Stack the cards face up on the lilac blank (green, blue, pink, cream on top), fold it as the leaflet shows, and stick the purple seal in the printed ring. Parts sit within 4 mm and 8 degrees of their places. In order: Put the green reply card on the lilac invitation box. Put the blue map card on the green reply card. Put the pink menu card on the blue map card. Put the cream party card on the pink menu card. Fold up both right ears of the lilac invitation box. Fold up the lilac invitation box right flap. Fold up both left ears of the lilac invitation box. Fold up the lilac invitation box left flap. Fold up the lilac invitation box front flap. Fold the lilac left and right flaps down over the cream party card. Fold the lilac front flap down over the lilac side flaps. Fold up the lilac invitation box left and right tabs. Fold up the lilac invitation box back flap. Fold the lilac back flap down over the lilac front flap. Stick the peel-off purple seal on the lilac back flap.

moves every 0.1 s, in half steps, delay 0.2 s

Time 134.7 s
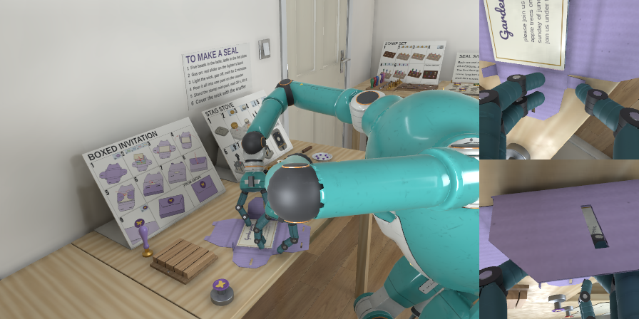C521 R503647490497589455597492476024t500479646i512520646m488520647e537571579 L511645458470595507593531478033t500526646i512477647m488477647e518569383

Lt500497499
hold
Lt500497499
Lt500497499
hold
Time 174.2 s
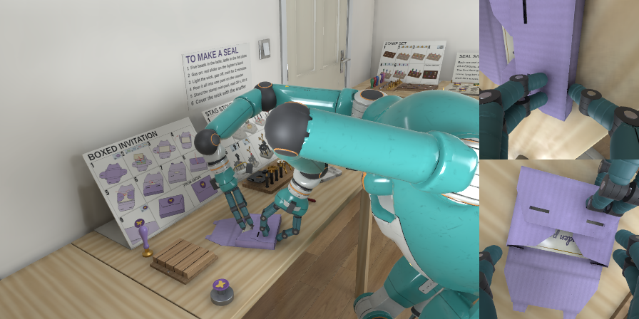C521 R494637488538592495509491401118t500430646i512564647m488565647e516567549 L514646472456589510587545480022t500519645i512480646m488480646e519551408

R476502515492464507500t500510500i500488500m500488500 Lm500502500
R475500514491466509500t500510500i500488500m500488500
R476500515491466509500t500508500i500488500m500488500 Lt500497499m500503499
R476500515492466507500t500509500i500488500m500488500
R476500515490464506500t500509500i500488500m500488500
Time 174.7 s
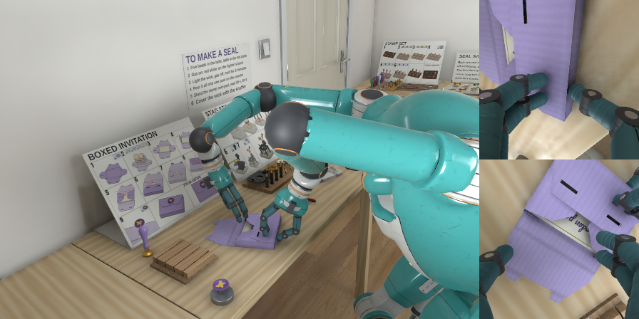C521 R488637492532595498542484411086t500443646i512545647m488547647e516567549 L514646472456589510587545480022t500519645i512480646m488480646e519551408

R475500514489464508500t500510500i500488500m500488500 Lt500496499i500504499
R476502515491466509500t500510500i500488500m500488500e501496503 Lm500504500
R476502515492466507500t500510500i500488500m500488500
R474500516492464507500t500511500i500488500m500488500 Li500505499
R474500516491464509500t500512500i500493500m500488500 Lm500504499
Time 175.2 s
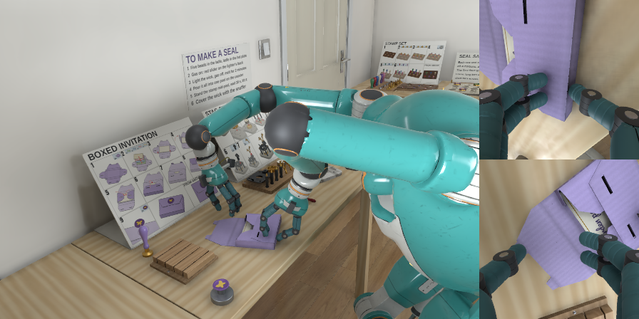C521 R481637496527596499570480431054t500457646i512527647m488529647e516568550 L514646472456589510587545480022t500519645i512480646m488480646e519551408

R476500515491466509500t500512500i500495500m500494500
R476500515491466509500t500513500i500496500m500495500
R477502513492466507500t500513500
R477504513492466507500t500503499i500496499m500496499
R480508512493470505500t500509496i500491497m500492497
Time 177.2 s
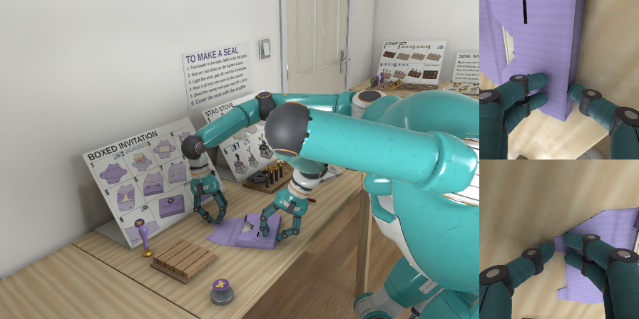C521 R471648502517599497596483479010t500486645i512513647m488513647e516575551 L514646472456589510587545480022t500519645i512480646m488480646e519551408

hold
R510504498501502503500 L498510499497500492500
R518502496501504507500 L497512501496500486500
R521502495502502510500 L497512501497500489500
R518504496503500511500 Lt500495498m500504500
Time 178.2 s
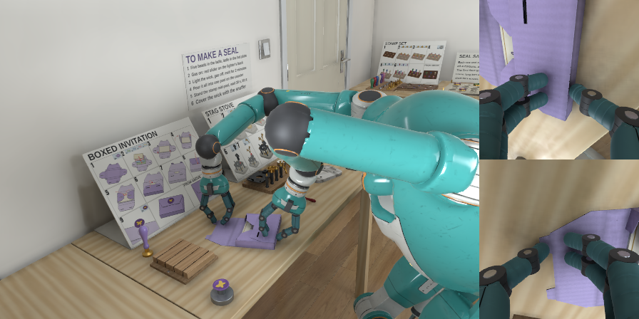C521 R475648501506600498597494478015t500481647i512513647m488513647e519573557 L514645472460591509589541479022t500519645i512480646m488481645e519550407

R508502497503500515500
R508502497504500518500t500510497e508482511
R508500497503500515500t500511496
R505498498502500505500t500512496
R504496497498500495500
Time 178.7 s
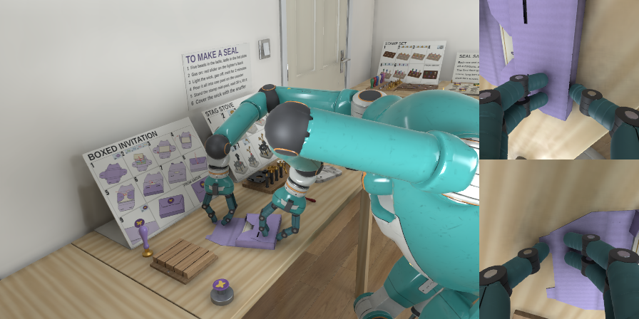C521 R476648501494600502597507478015t500481647i512513647m488513647e520571559 L514645472460591509589541479022t500519645i512480646m488481646e519550407

Rt500513495
hold
Rt500512495
Rt500512495
hold
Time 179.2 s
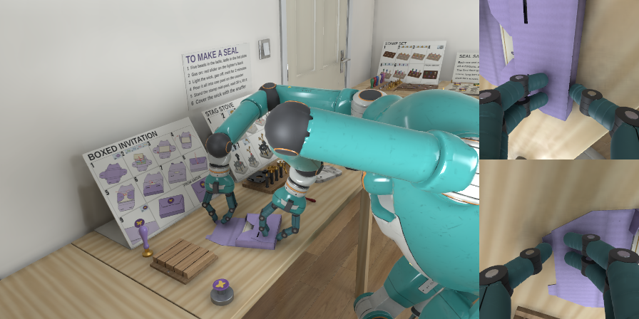C521 R476647501493600502597507477012t500484646i512513647m488513647e521570559 L514645472460591509589541479022t500519645i512480646m488481645e519550407

hold
Rt500509497
hold
Rt500501501
Rt500498502
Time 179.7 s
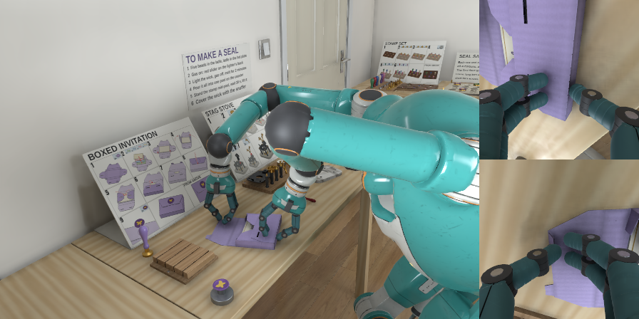C521 R477647500494600501597506477001t500495642i512513647m488513647e521570559 L514645472460591509589541479022t500519645i512480646m488481646e519550407

Rt500496502
R497500501501500498500t500494502
R496500503499500488500t500494502
R495498504494502477500t500494502
R495498504493502471500t500495502
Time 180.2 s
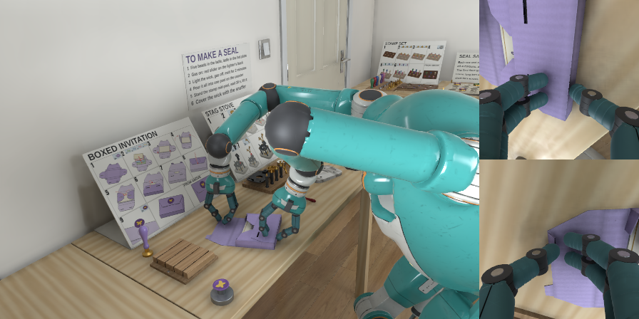C521 R477647500496600502597504477005t500491644i512513647m488513647e521570559 L514645472460591509589541479022t500519645i512480646m488481646e519550407

R495498504492500469500t500496501
R495500502492500469500t500497501
R496500500494500469500
R501502498495500479500t500499500
R507504499t500501500
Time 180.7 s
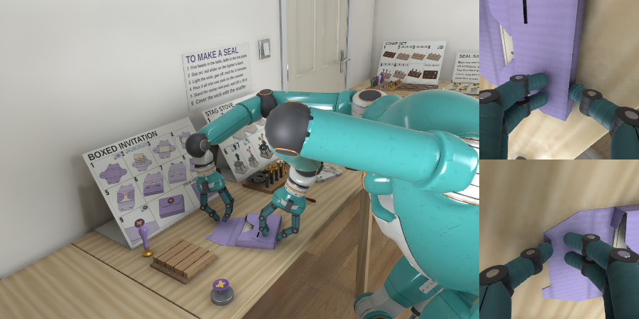C521 R476646501524597495594476477011t500484646i512513647m488513647e517574553 L514645472460591509589541479022t500519645i512480646m488481646e519550407

R508508497t500501499
R505512498t500502499
R503512499
R502508501t500501500
R503496499501500503500t500501500
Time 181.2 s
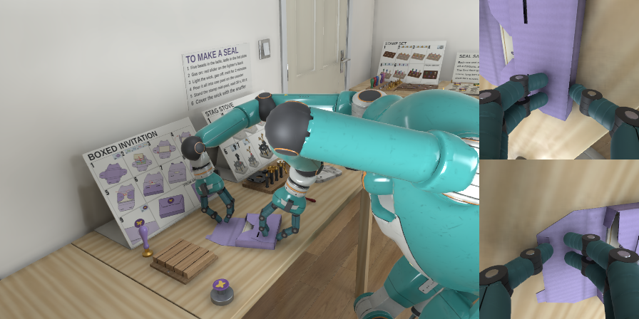C521 R478647500529595493593470478011t500485645i512513647m488513647e516576551 L514645472460591509589541479022t500519645i512480646m488481646e519550407

R503482499503500508500
R497472494502500510500
R491472484
R478482465502500505500e484488467
R465494450503500506500e478492448
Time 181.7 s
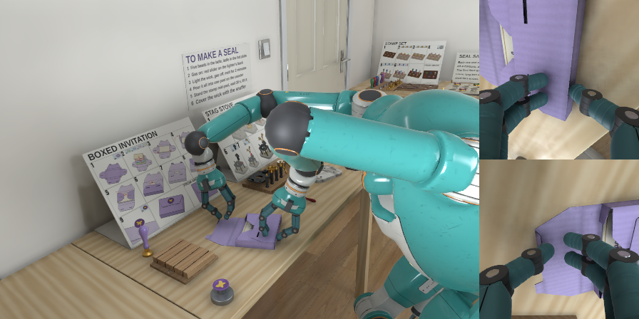C521 R478643499524597494594475477010t500486645i512513647m488513647e517574553 L514645472460591509589541479022t500519645i512480646m488481646e519550407

R461500441503500508500e475500437
R461500441501500507500
R468506454501500507500
R479516471
R490526485501500503500
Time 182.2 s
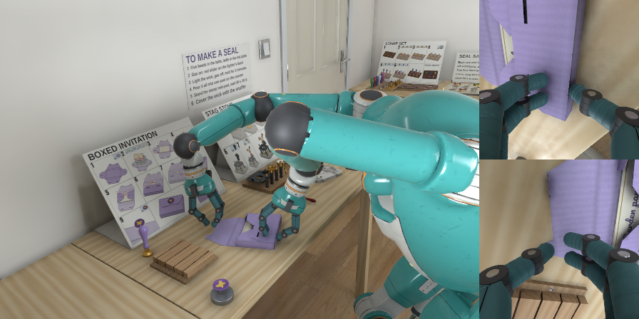C521 R468642485518598496596482477010t500486645i512513647m488513647e512573537 L514645472460591509589541479022t500519645i512480646m488481646e519550407

R496534495
R497530501
R499520502
R499512502
Rt500499501
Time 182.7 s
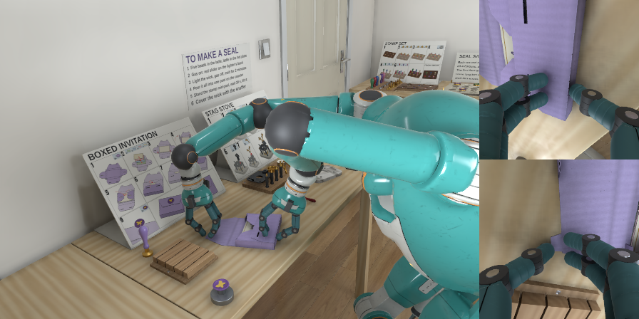C521 R467648483517599497596483477009t500487645i512513647m488513647e511577534 L514645472460591509589541479022t500519645i512480646m488481646e519550407

hold
hold
R506504497501498503500t500498501
R513502493501498507500
R517504493502498510500t500498501
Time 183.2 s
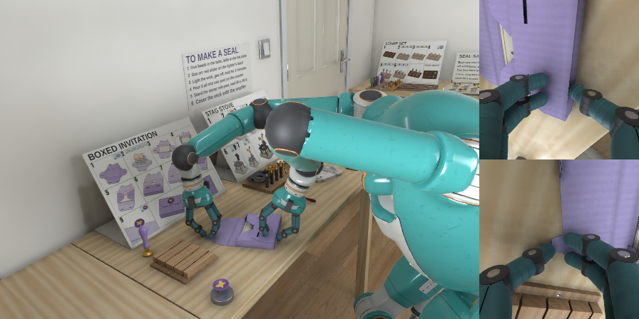C521 R467648483516599497596484477009t500487645i512513647m488513647e511577534 L514645472460591509589541479022t500519645i512480646m488481646e519550407

R519504494503500511500
R515504497503500508500
R511506497500500504500e503490508
R508506497500500500500t500504499
R505504498500500500500t500506498
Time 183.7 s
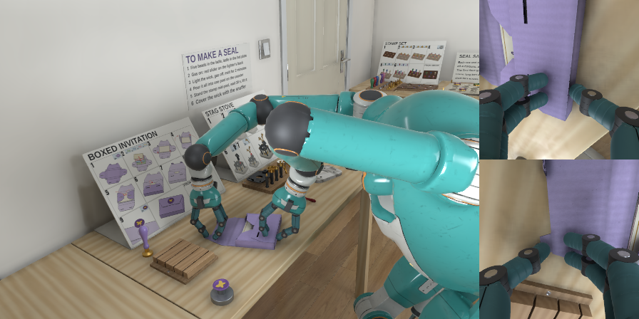C521 R470648481506600499597493478015t500481647i512513647m488513647e512575539 L514645472460591509589541479022t500519645i512480646m488481646e519550407

R507504499503500506500t500507498
R508504497503500515500t500508497
R508502497504500518500t500509497
R508500497503498515500t500511497
R505498498502500505500t500512496
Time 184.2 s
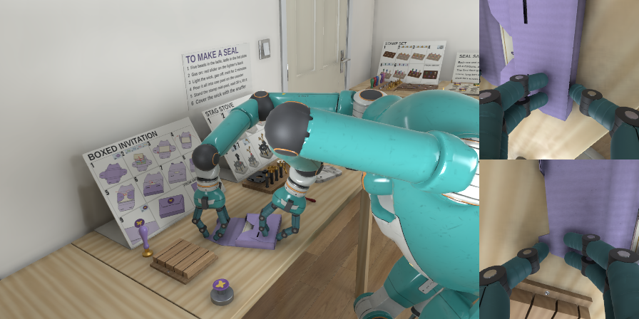C521 R471648481497600501597503477016t500480647i512513647m488513647e513572541 L514645472460591509589541479022t500519645i512480646m488481646e519550407

R505496498498500495500t500512496
R505494498498500487500t500512495
R505496498497500485500t500513495
R505498498498498483500
R504500500498498483500t500510497
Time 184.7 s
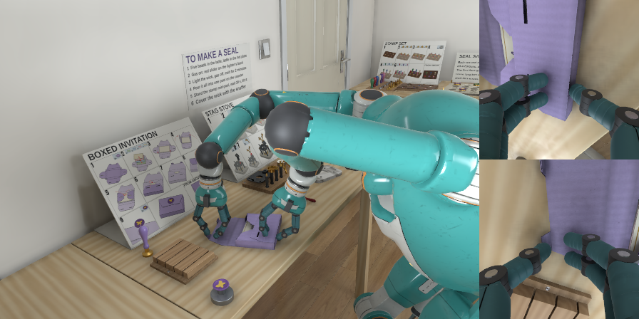C521 R471646481496600501597504477012t500484646i512513647m488513647e513571542 L514645472460591509589541479022t500519645i512480646m488481646e519550407

R500498500497500485500t500503499
R498494499496502486500t500494502
R495492502496500486500t500492503
R489488503497500485500t500493503
R477492506497500480500
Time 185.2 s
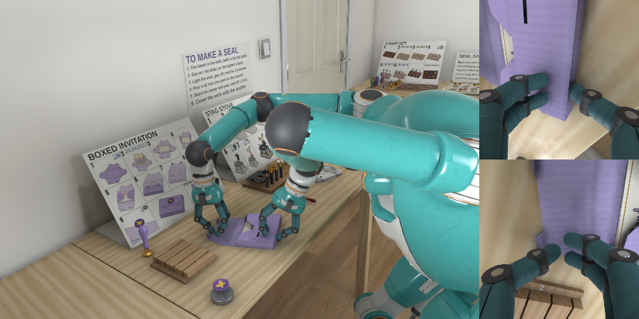C521 R472645481510599498597490477005t500491643i512513647m488513647e512573539 L514645472460591509589541479022t500519645i512480646m488481646e519550407

R467502507494500477500
R470514509495500479500
R478522507496500486500
R490522502499500493500
R501516498499500497500
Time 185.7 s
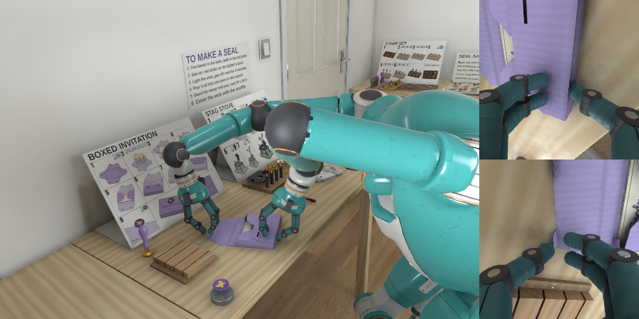C521 R466646482529595493593470478010t500486646i512513647m488513647e510579528 L514645472460591509589541479022t500519645i512480646m488481646e519550407

R510506498
R514500499
R513498498e501488514
R511496497
R511494497
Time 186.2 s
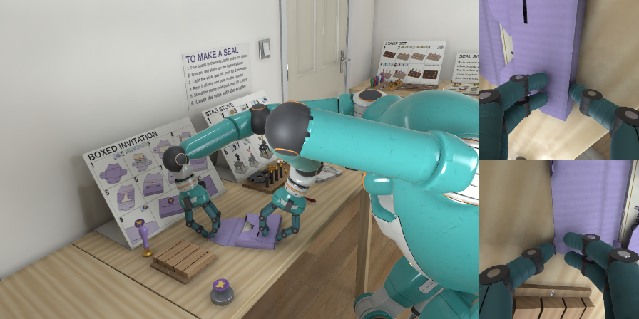C521 R468647482530595493593469479010t500486646i512513647m488513647e510580529 L514645472460591509589541479022t500519645i512480646m488481646e519550407

R511496497
R514500496
R514504496
R510510498
R507514499t500501499
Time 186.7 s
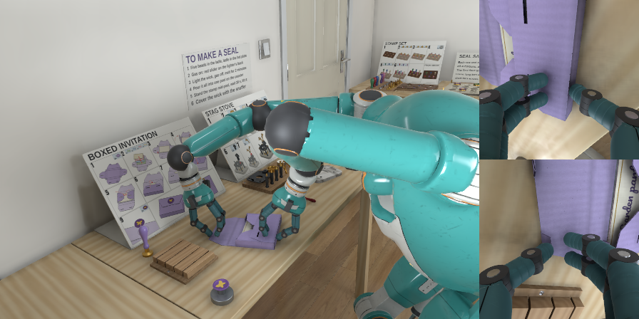C521 R472646481530595493593469479011t500485646i512513647m488513647e510578532 L514645472460591509589541479022t500519645i512480646m488481646e519550407

hold
R502506501500500500500
R503494499503500504500
R504480502503500508500t500495500i500505500m500505500
R501474507t500489500i500510500m500510500
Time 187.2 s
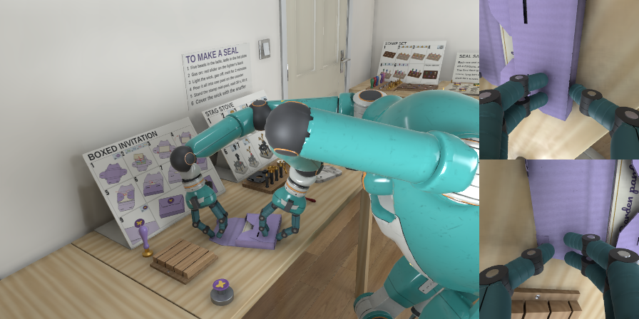C521 R473647481529596493593470478010t500486645i512513647m488513647e511578533 L514645472460591509589541479022t500519645i512480646m488481646e519550407

R500478513
R500490525499500497500t500494501
R501496537498500495500
R502500544499500493500
R503504542499500493500e507496522
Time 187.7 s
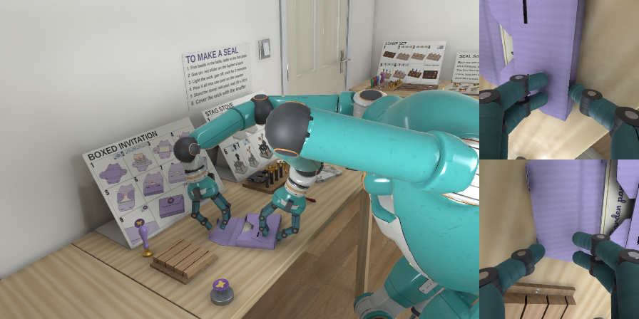C521 R474642485526596494594473478030t500476645i512522647m488522647e512574538 L514645472460591509589541479022t500519645i512480646m488481646e519550407

R502518526
R497530510
R497532501
R498520499
hold
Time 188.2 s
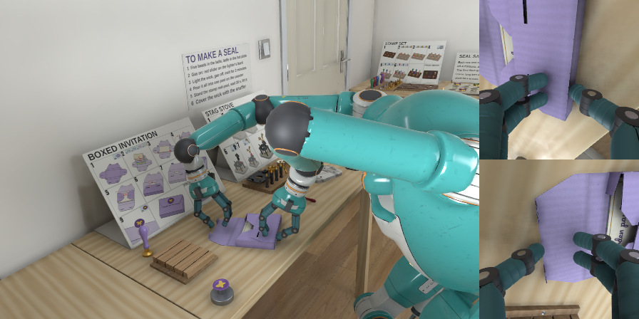C521 R474646492530595493593469478030t500475646i512523647m488523647e513576543 L514645472460591509589541479022t500519645i512480646m488481646e519550407

Rt500499500
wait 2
R506506501t500498501
R511504501
R513504500
R514506499
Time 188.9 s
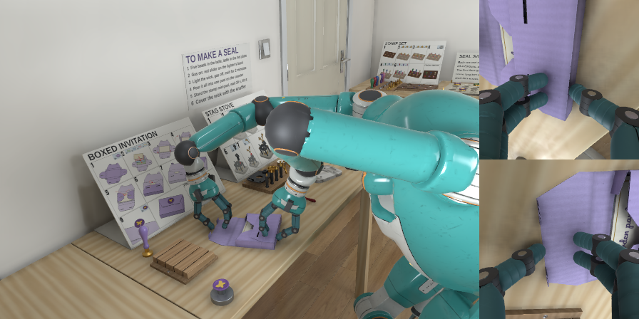C521 R475647492529595493593470478029t500476645i512523647m488523647e513576543 L514645472460591509589541479022t500519645i512480646m488481646e519550407

R513506498
R510506498
R507506499
R505506498t500502500
Rt500503500
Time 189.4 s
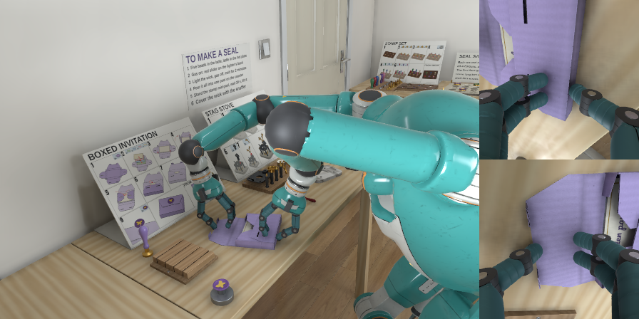C521 R477647491529596494593470478033t500473646i512523647m488523647e514576545 L514645472460591509589541479022t500519645i512480646m488481646e519550407

R504504500t500504500
R503500499t500505499
R503496499t500506499
R503486499t500507499
R505478498t500507498
R511474497t500508498
R515472497t500508498
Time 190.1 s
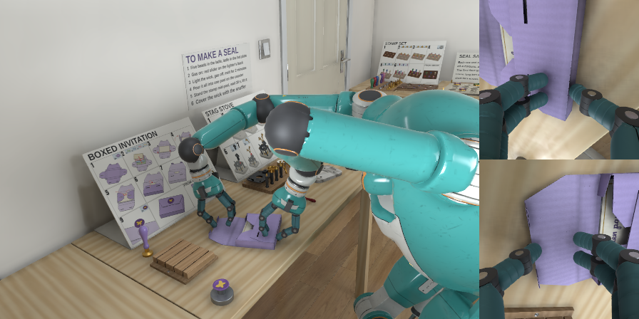C521 R477644491529595494593470478033t500473647i512523647m488523647e514575545 L514645472460591509589541479022t500519645i512480646m488481646e519550407

R519472494t500509498
R523474494t500510497e504480509
R526478493t500511497
R522484493t500506498i500496500m500495500
R496494500t500501500i500495500
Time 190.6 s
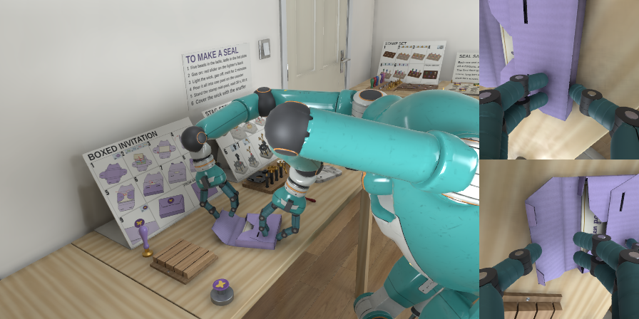C521 R481636491529596494593471478032t500474646i512523647m488523647e515571548 L514645472460591509589541479022t500519645i512480646m488481646e519550407

R466504509t500497501i500495500m500495500
R451522512i500495500m500494500
R451540511i500495500m500495500
R467548507t500503499i500498499m500498499
R484546505t500509498i500496498m500496498
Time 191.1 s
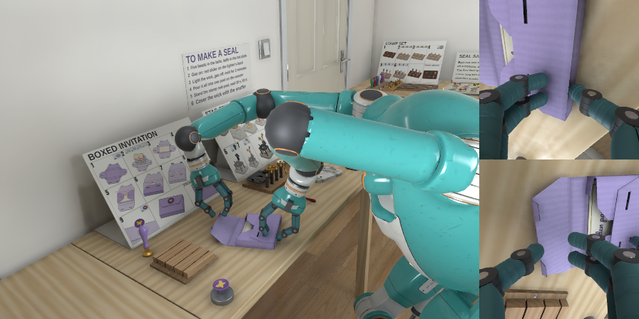C521 R475638492530595493593469478025t500475646i512517647m488516647e514571545 L514645472460591509589541479022t500519645i512480646m488481646e519550407

R502532501t500507500i500498500m500499500
R515516497t500500501i500499500m500499500e503496511
R521502495t500503499i500495499m500495499
R522492493t500504500i500500501m500500501
R526484493501500503500i500501501m500501501
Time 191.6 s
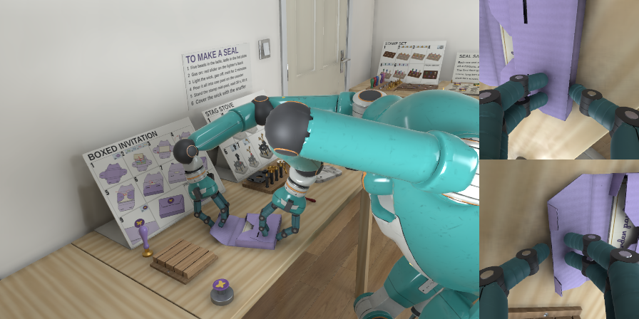C521 R475646492530595493593469478016t500480645i512513646m488513646e513576542 L514645472460591509589541479022t500519645i512480646m488481646e519550407

R531476494501500507500t500503501
R533474493502500510500t500501499i500498499m500498499
R531478492503500508500t500502500i500501500m500501500
R522488493501500507500i500501500m500501500
R514496496501500507500
